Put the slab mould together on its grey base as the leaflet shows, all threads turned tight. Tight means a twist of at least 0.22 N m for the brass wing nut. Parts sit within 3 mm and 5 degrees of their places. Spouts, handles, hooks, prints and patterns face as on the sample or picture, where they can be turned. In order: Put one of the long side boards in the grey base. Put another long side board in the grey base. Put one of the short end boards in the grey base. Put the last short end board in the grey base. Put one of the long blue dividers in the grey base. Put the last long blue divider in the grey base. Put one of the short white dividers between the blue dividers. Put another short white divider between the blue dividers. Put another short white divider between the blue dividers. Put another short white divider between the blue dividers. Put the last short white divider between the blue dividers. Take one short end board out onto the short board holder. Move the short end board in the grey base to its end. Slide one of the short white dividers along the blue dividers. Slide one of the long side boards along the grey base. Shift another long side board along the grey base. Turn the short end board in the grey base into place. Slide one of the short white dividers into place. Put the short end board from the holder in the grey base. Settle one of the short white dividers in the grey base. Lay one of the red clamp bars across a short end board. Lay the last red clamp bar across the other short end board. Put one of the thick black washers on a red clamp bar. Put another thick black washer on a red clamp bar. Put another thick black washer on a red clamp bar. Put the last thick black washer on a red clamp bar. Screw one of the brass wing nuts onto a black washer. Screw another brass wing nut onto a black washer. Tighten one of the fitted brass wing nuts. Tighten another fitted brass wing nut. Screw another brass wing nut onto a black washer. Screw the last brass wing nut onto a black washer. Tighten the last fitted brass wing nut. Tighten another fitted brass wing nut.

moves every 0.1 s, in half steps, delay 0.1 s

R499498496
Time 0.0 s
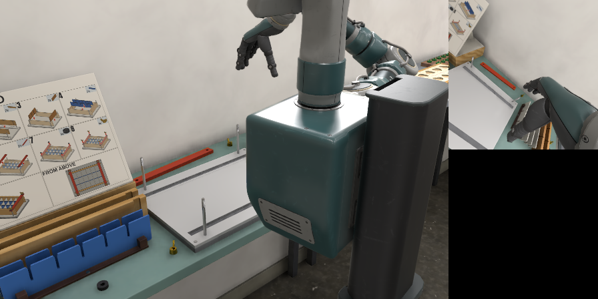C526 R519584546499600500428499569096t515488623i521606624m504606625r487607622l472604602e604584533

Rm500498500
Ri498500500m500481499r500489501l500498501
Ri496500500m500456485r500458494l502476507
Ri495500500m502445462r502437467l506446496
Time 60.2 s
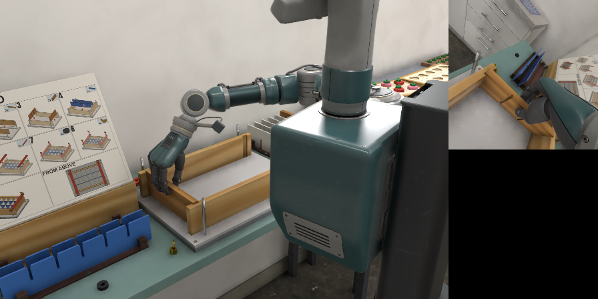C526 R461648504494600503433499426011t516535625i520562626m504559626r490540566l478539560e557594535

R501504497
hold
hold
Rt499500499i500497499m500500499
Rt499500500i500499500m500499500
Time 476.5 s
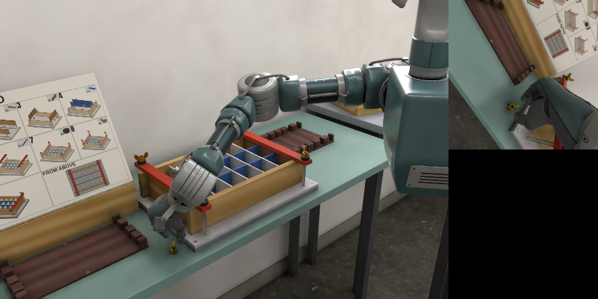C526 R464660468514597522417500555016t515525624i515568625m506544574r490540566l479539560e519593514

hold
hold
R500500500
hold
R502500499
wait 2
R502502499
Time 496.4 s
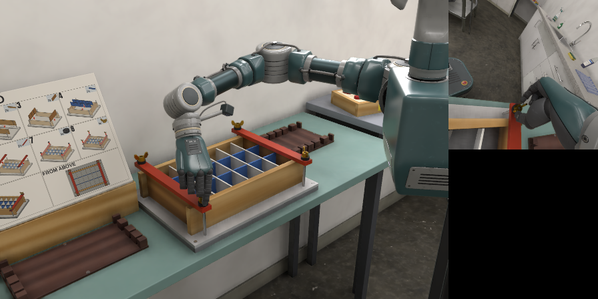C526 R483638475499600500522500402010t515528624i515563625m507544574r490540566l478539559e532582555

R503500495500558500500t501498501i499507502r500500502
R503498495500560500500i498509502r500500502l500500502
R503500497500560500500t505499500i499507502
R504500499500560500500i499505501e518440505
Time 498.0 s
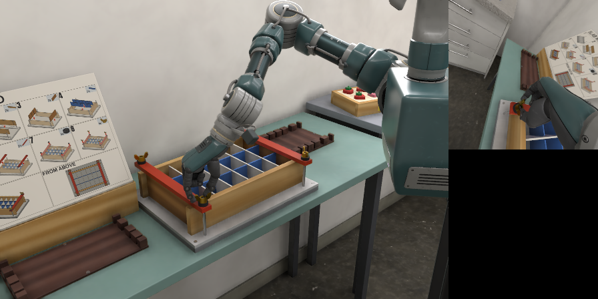C526 R482638476499600499404499472005t508537621i515568625m507544571r490540563l479539557e538558554

R508496493501520502500t509506499i503481495m500500497r500500497l500500498e492494482
R510496493501520502500t509503500i501484495m500500497r500500497l500500498
R510498493502520499500t510499501i500488496m500500497l500500498
R508498493502520499500t510495502i500490497m500500497r500501497l500501498
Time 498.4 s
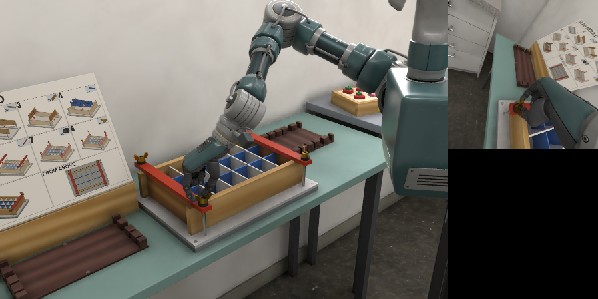C526 R482638476499600500401499486000t506541620i517568626m507544567r490540560l479540554e536557550

R510496493500522500500t510493503i499492498m500500497
R509498489500522500500t508491503i500494499m500500499r499502500l500501500
R508500487500534500500i501499500m500500501l500500501
R508502487500550500500t507489504m499500503r500500503l500500502e477498453
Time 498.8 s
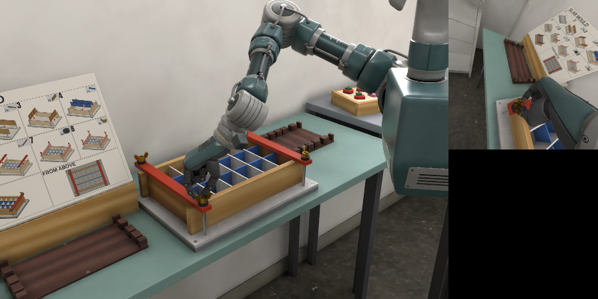C526 R482637476499600500400499502000t508542620i515563624m507544564r490541557l479541552e535556548

R508502487500558500500t507488504i500501500m499500504r500499503l501499503e474496443
R508502485502560499500t509483506i499502501m499500509r500498508l501498507
R508502485500560500500t510479507r500499506
R509502482500540500500t512476507m500500505
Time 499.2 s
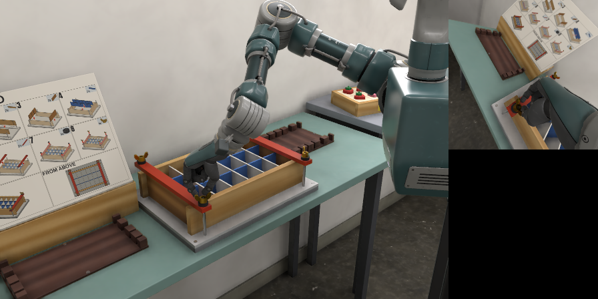C526 R482637477499600500409499542000t507544619i516565625m506544569r490540562l479539556e530555538

Rt514472507
R509504481499502498500t517469507
Rt519466506
R501500496500500500500t521464505 B500500500
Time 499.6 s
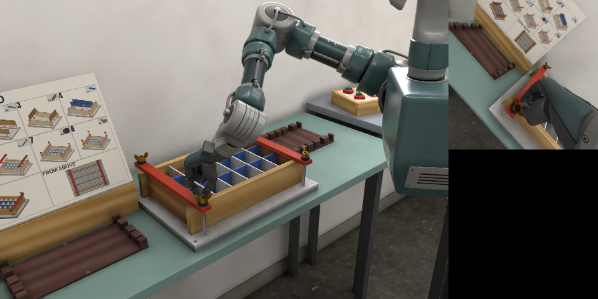C526 R482637477498600500418498558000t507543620i515566626m506544574r490540566l479539560e529556534

Rt523462504
Rt523464503
Rt521466502
R510502478t521466501
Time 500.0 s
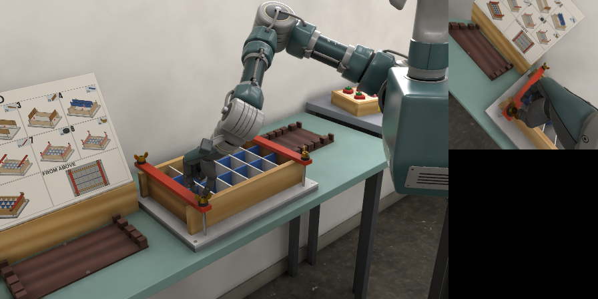C526 R481636480498600501418498558006t512534623i515566626m506544574r490540566l479539560e529556535

Rt521466501
R510502478
R509498481t521466501
R507492481t521466500
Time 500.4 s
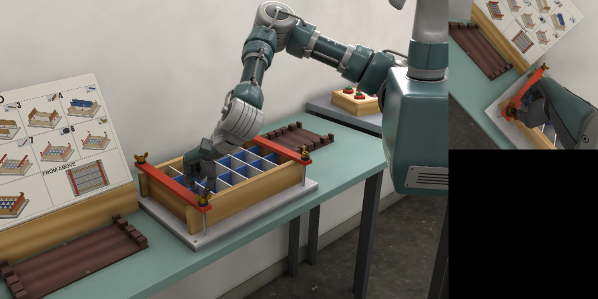C526 R481636480498600501419498558008t514532623i515566626m506544574r490540566l479539560e529556535

R507482481497496499500
R507470481498490501500
R508464479498482501500t518469500
R507468475497470499500
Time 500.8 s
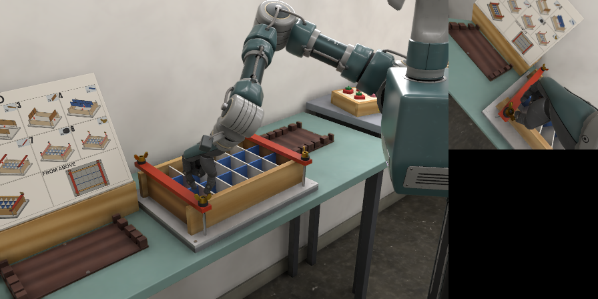C526 R481634481498600502417497555014t516526624i515566626m506544574r490540566l479539560e530555537

R504484486499458498500t499501501e520494536
R499492498499450498500t485523501
R503494501500444500500t484526500
R505492494500440500500
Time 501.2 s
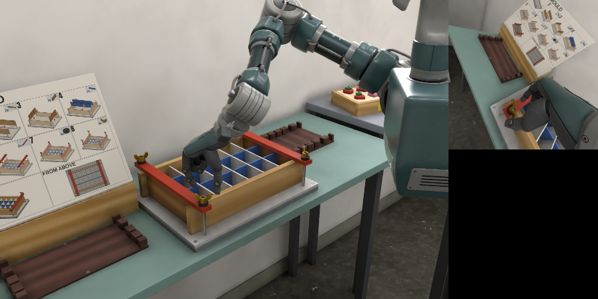C526 R482630476498600500404498528029t525510626i515566626m506544574r490540566l479539560e534553543

R507490489500438500500t497508499e525508547
R507492487500438500500e524508543
R507498489500440500500e520514538
R505506490499440498500t499501500e514520531
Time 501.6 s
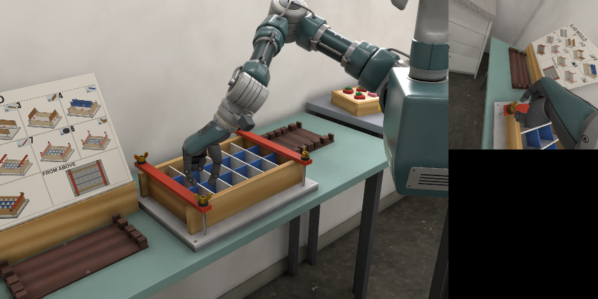C526 R483628476498600500402498482012t516527625i515566626m506544574r490540566l479539560e539554553

R503514489499440498500e507524523
R500516487500448500500e504522518
R503516489500456500500
R503512491500468500500
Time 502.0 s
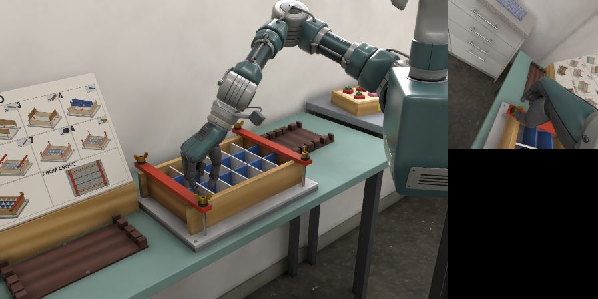C526 R484630474499600499418499443012t515528625i515566626m506544574r490540566l479539560e541558558

R502508493500480500500
R503504495500490500500
hold
hold
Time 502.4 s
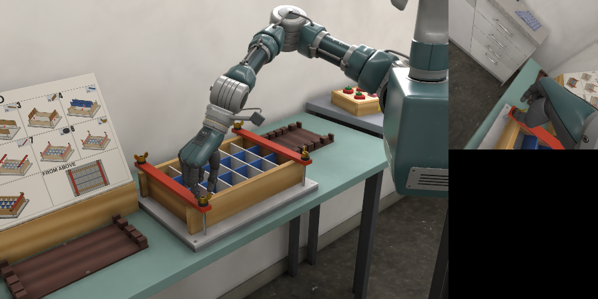C526 R484632473499600499429499430012t515528625i515566626m506544574r490540566l479539560e541562559

hold
hold
R501500502t500498500i500502500
R499500504502502499500
R499500509502504499500
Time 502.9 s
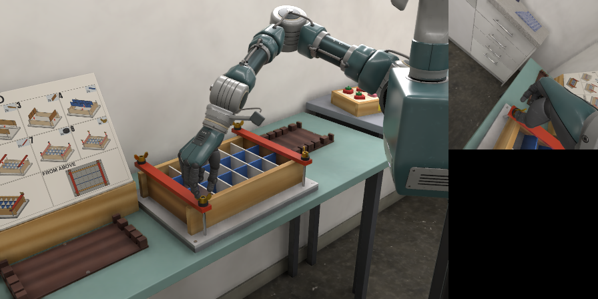C526 R484632473499600499429499430013t515527625i515566626m506544574r490540566l479539560e541562560

R499500509
R499502509501504502500
R499502504
R501500502
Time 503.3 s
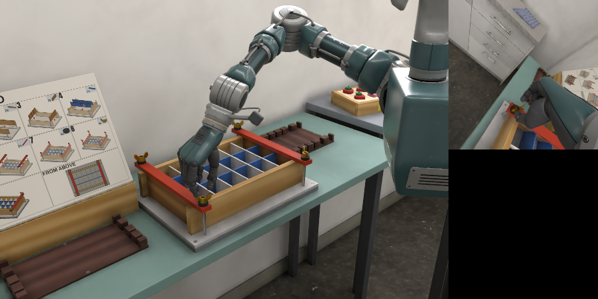C526 R483633476499600500427499432014t515526625i515567626m506544574r490540566l479539560e542562560

hold
hold
hold
R501504497
R501508497500502500500
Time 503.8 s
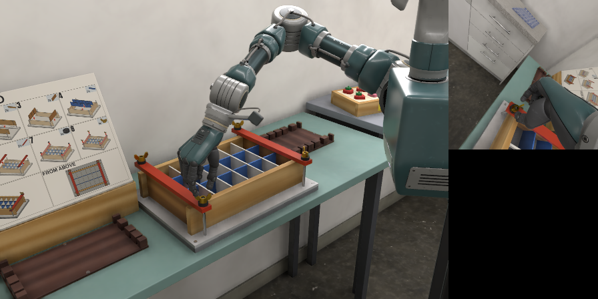C526 R483633476499600500427499432014t515526625i515567626m506544574r490540566l479539560e542562561

R501514497500504500500
R503518497500504500500
R503516495e494504495
R501512496500502500500e496498495
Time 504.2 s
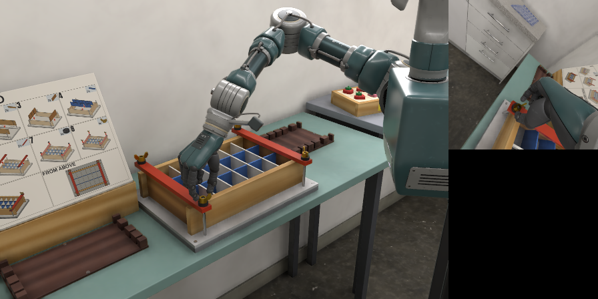C526 R483636476499600500425499434014t515526625i515567626m506544574r490540566l479539560e541563561

Re497500497
hold
hold
hold
R504500499502514499500t500502500i499498500
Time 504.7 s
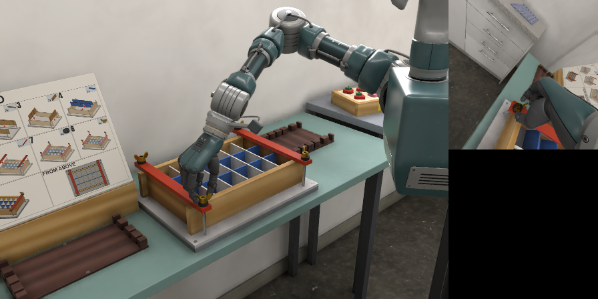C526 R483637476499600500425499434014t515526625i515567626m506544574r490540566l479539560e541563560

R504502499502530499500
R504500499501542502500i500498500
R501498497501552502500
R501498497500558500500
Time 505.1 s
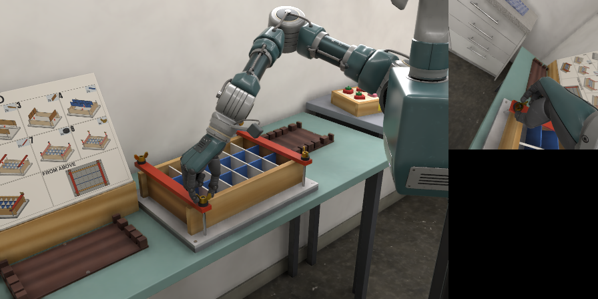C526 R483638476499600500413499450012t515528625i515566626m506544574r490540566l479539560e540562558

R501500497500558500500e480494469
R502500499500558500500
R503500501500560500500t506501499
R503500501500560500500t509502500i498499499e475494455
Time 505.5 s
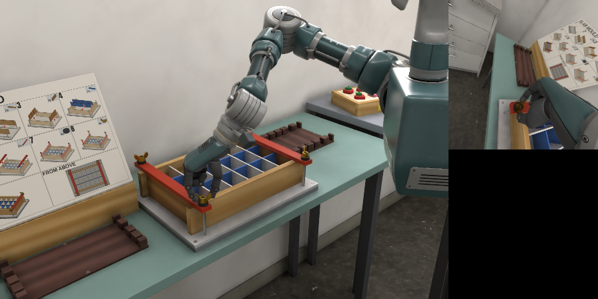C526 R483637475499600500401499490013t508527624i517566626m506544574r490540566l479539560e535561552

R503500501502556499500t511502500
R502498499500478500500t512503500
Rt511503500i497498499
R504498501t511503500
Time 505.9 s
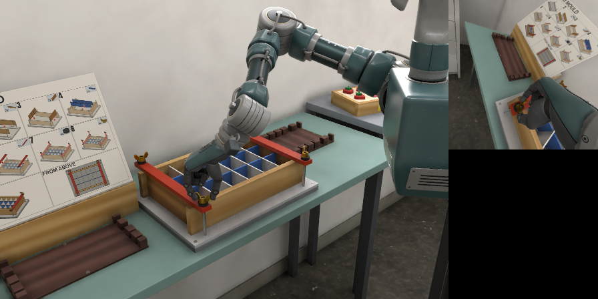C526 R483638475500600500400500509013t511527624i515566625m506544574r490540566l479539560e533561548

hold
hold
R501498497500496500500t507501500i498500500
R501498497500490500500i499500500
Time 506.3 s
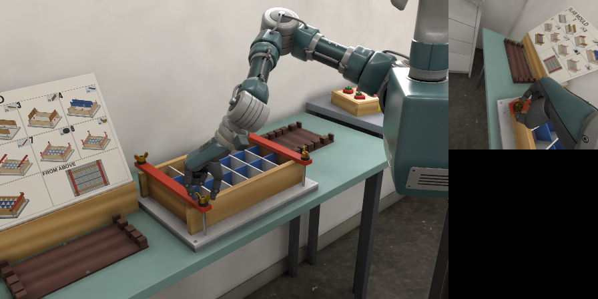C526 R483637476499600499400499501013t515527624i515566625m506544574r490540566l479539560e534562550

R503494497500486500500
R501486497500482500500t506501499
R498472501500480500500
R493460504501482502500e520478517
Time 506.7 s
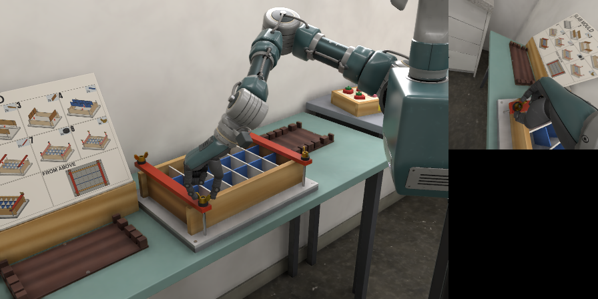C526 R483636476499600499400499490014t518526625i515567625m506544574r490540566l479539560e536562553

R483458518501486502500t501502500i499500500
R471464534500490500500t496499500i500501500
R456474552500490500500t494499501
R443484566500488500500
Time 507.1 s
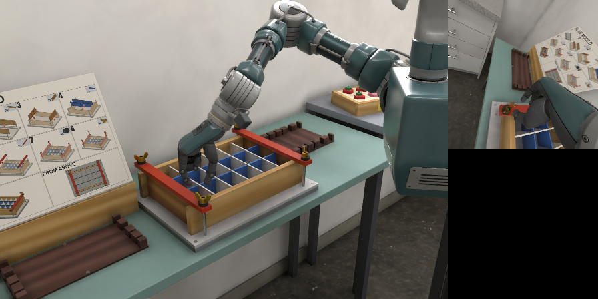C526 R479628480499600500402499479013t520527624i515567625m506544574r490540566l479539560e541558558

R438492576500482500500
R435496581500474500500t499500500
R437496585503466501500
R439496586503460501500
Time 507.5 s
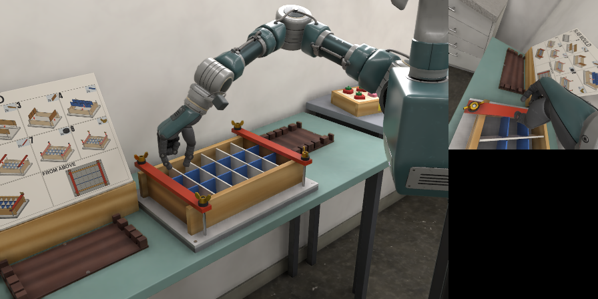C526 R466626497499600499406499466014t516526625i515567625m506544574r490540566l479539560e545563565

R440500584503456501500
R439506584503454501500
R439512580502454499500
R443518572502458499500
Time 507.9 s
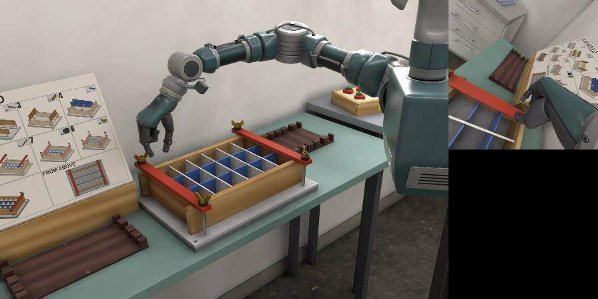C526 R452626516499600500421500439014t515526625i515567625m506544574r490540566l479539560e544574567

R453520557501464502500
R464520545501472502500
R478514530503484501500
R490510516503492501500
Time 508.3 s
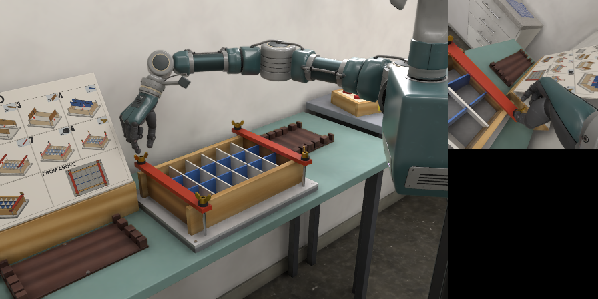C526 R441630529500600500440500420014t515526625i515567625m506544574r490540566l479539560e534584557

R497504505
hold
hold
hold
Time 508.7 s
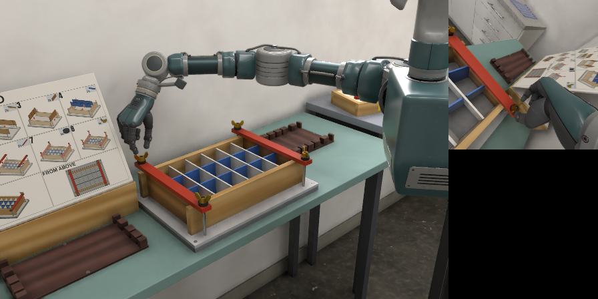C526 R439632532499600500443500418014t515526625i515567625m506544574r490540566l479539560e532585554

hold
hold
R505498494
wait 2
R501498497
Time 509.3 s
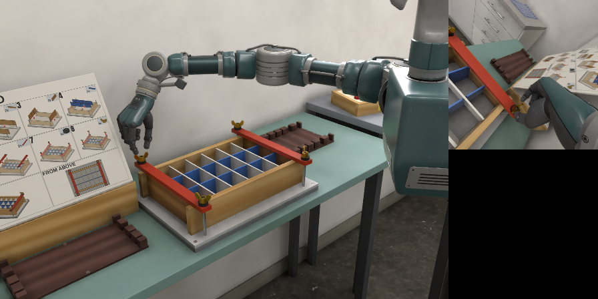C526 R439632531499600501443500418014t515526625i515567625m506544574r490540566l479539560e532585554

hold
R503498497500498500500
R503502497
R503506497500496500500
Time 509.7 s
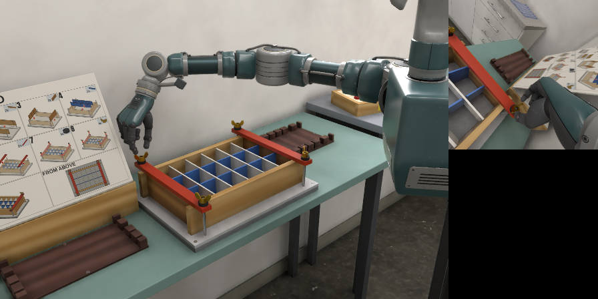C526 R439632532499600501444500417014t515526625i515567625m506544574r490540566l479539560e532585554

R503510497500494500500
R501514497500492500500
R501516497500490500500
R501516497500490500500
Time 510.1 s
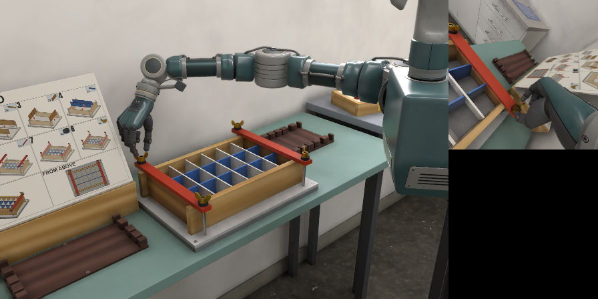C526 R439634532499600500447500415014t515526625i515567625m506544574r490540566l479539560e531586552

R501512497500494500500
R501508497500496500500
hold
hold
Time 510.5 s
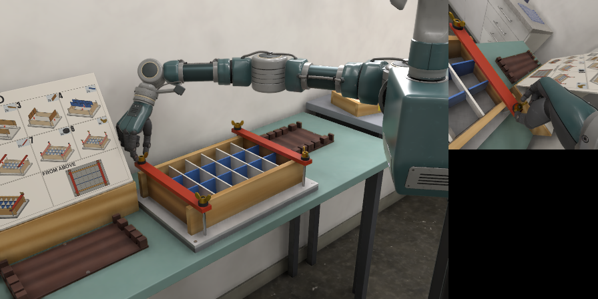C526 R438637532500600500452500412014t515526625i515567625m506544574r490540566l479539560e529588548

R506498498
hold
hold
R503498497501514502500t500502500i500498500
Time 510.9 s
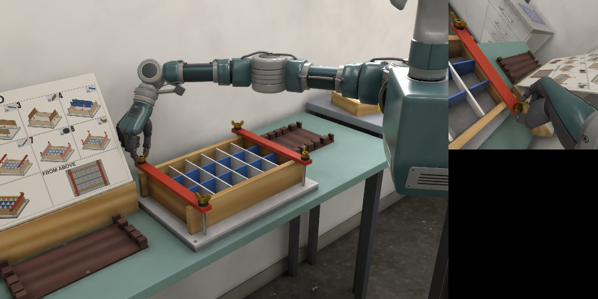C526 R439637532500600500452500412014t515526625i515567625m506544574r490540566l479539560e529588549

R504500499501530502500t500507499i501495499l500500499
R504498501500544500500t500502500i500498500e533482550
R503498497500554500500
R501498497501560502500t501499500i499500500
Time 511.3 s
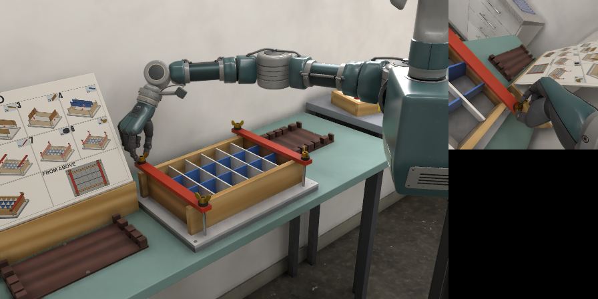C526 R439637532499600500436500423010t514529624i516565625m506544574r490540566l479539559e534587557

R502498499499560503500e525464528
R502498499498560501500t503500500
R502496499500562500500t504500500l500500501
R502498499500562500500
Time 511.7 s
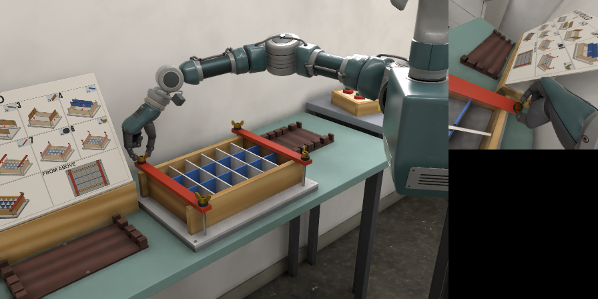C526 R439637532499600500409499458012t513528624i516566625m506544574r490540566l479539559e539578563

R502498499500562500500t505500500
R502498499500562500500
R502496499498560501500i498499500
R502496499498546501500t506501500
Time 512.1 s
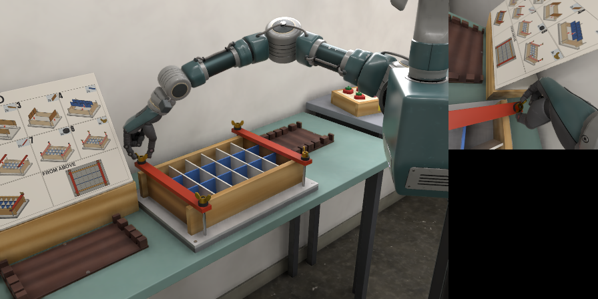C526 R439637531499600501400499501012t512527624i516566625m506544574r490540566l478539560e539569560

R504498499500532500500t508501500e489500487
R504498501502524499500t509502500
R504498501500522500500
R504498501500524500500t510502500
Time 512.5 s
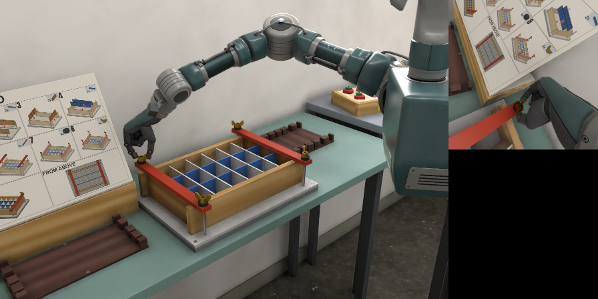C526 R438637531499600500404499527013t511527624i516566626m506544574r490540566l478539560e537567557

R503498497500494500500t511502500i497499499
hold
Rt512503500
hold
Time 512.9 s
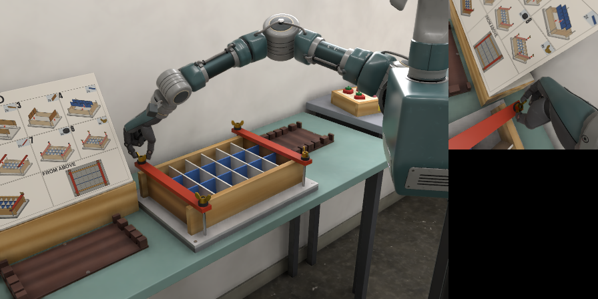C526 R438637531498600500404498527013t513527624i515566625m506544574r490540566l478539560e537567557

hold
R502498499500498500500t512498500i498504500
R502496499500492500500t512491500i497511500
R502492499500486500500t512483499i497519499
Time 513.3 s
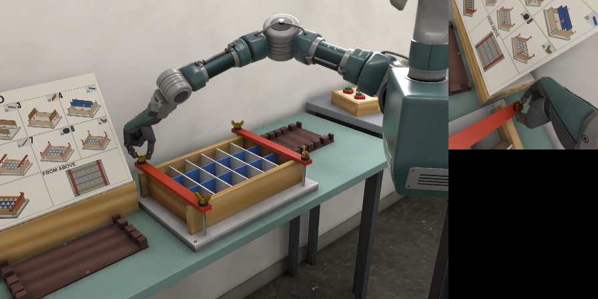C526 R439637531498600500403498524013t514527624i515566625m506544574r490540566l478539560e537567558

R501486497500482500500t511476498i497527498
R505476494500480500500t499482499i500519498
R510464493501482502500t491491500i502506500e512488511
R523454486501486504500t491499501i503498502e522476516
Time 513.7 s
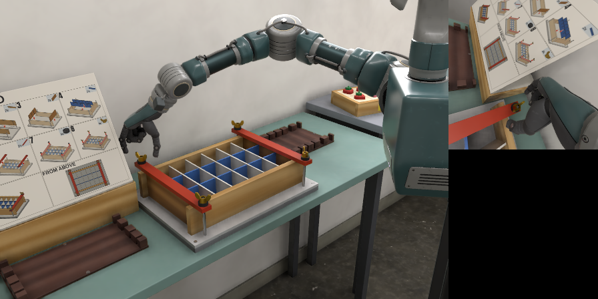C526 R439634532498600500401498511051t524503624i513593624m506544574r490540566l478539560e539568560

R537448478500490506500t494502501e530472522
R552450467500494508500e537468524
R561454455500498508500t498501500i500499500e536466520
R565460440500500506500e526468511
